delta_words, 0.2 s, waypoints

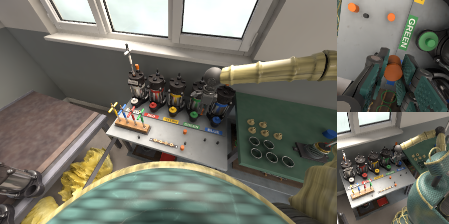R 208 558 481, 0 100 -1, 29 1 96, 22. Base. Camera 823, 0 77 64, 100 0 0

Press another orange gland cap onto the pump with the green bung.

R right 5 up 35 away 51 tipaway 1 close 10 B500500500
